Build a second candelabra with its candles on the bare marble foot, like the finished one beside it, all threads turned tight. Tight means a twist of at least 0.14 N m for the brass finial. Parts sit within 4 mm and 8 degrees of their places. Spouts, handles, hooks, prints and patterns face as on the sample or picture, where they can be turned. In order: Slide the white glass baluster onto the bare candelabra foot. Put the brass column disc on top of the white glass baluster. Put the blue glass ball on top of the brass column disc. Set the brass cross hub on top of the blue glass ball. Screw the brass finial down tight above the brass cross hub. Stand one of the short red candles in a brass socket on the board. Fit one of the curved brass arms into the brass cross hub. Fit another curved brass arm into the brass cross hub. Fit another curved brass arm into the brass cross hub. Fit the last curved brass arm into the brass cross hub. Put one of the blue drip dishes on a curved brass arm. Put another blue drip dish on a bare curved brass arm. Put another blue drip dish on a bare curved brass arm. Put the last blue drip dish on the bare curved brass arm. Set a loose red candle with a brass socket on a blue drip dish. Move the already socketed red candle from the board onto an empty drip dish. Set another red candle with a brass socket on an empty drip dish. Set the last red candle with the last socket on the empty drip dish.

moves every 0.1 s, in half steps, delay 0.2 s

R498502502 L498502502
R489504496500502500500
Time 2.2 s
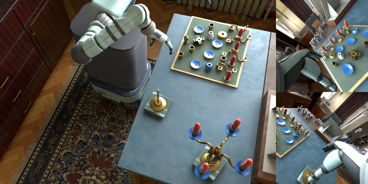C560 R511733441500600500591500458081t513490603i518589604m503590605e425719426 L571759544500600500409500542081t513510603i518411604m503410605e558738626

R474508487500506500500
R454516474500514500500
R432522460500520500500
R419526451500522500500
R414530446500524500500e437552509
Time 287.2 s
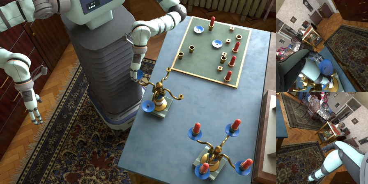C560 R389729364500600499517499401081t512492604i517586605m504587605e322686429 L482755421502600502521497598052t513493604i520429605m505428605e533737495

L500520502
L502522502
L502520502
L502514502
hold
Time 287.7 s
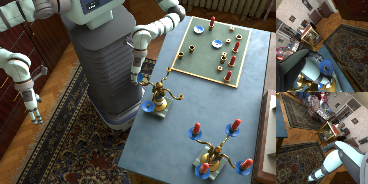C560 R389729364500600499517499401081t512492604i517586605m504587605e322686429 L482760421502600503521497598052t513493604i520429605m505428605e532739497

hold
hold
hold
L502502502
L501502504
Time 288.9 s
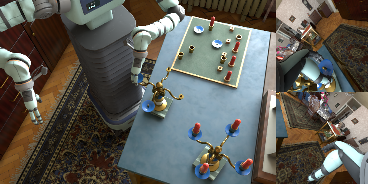C560 R389729364500600499517499401081t512492604i517586605m504587605e322686429 L482761421502600503521497598053t513494604i520429605m505428605e532739498

Lt500502500i500497500m500497500
Lt500503500i500497500m500496500
Lt500506500i500493500m500494500
hold
hold
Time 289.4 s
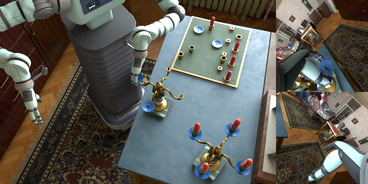C560 R389729364500600499517499401081t512492604i517586605m504587605e322686429 L482761421502600503521497598059t513497604i520426605m505424605e532739498

hold
L502492502
L502474502
L505454507
L516434513500498500500e519468483
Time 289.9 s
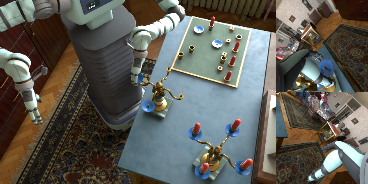C560 R389729364500600499517499401081t512492604i517586605m504587605e322686429 L482759421502600502521497598068t513501604i520421605m505420605e532738497

L538438529500494500500
L564464550500492502500
L580492563500490502500
L586508568500488500500e544498585
L588518566500488500500e536500594
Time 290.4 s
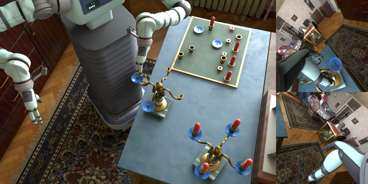C560 R389729364500600500517500401081t512492604i517586605m504587605e322686429 L493746429501600502517498599068t513501604i520420605m505420605e542733505

L586524564500488500500e529498599
L584526563500488498500e523494601
L584528565502488498500e515490602
L584526565502488500500e509486601
L584526563500488500500
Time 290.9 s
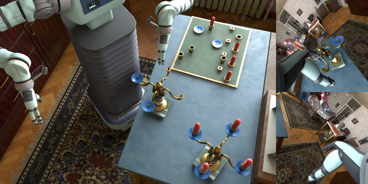C560 R389729364500600500517499401081t512492604i517586605m504587605e322686429 L516750446501600501505499600068t513501604i520420605m505420605e549733533

L584528563500488500500
L584528563500488498500
L582526563500488498500e486480581
L582526563500488500500
L582526563498488500500
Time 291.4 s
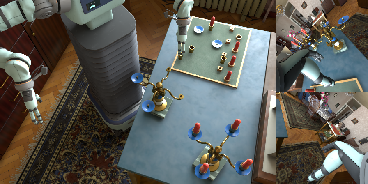C560 R389728364500600499517499401081t512492604i517586605m504587605e323686429 L540757463500600501494499600068t513501604i520420605m505420605e547728559

L582526563498488498500
L582528563500488498500e482484548
L582528563500488498500e481488537
L582528563500488500500e484490532
L583528561500488500500e488492522
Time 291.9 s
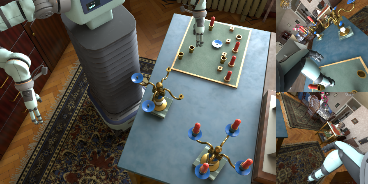C560 R389728365500600499517499401081t512492604i517586605m504587605e323686429 L563764480500600500483500599068t513501604i520420605m505420605e541724575

L581534559500488498500e489500514
L579542558500488498500e491506507
L574554555500488500500e490516498
L566564550500490498500
L554576540502492498500
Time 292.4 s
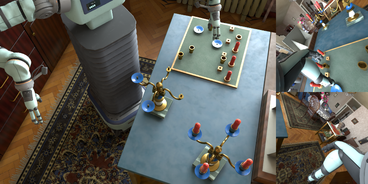C560 R389728365500600499517499401081t512492604i517586605m504587605e323686429 L585773497499600500472500596068t513501604i520420605m505420605e538726578

L538586527
L522580516500496498500
L507560505
L500538500
L498518498
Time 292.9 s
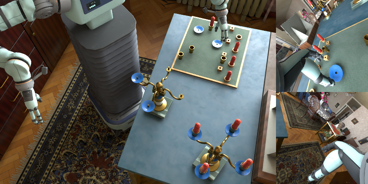C560 R389728365500600499517499401081t512492604i517586605m504587605e323686429 L597793506500600500466500594068t513501604i520420605m505420605e535735572

hold
hold
hold
hold
hold
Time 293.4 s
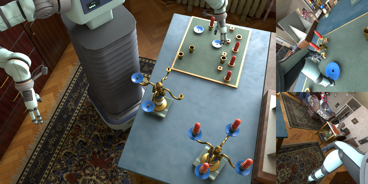C560 R389728365500600499517499401081t512492604i517586605m504587605e323686429 L597796506500600500466500594068t513501604i520420605m505420605e535736571

L500502498
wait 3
L498514502
L495528503
L497536504
L498540502500502500500
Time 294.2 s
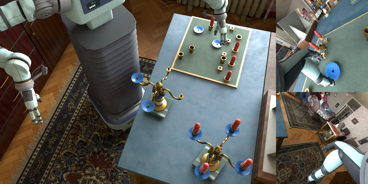C560 R389728365500600499517499401081t512492604i517586605m504587605e323686429 L597798505500600500466500594068t513501604i520420605m505420605e534737569

L500534500
L500524500
hold
L500504500
hold
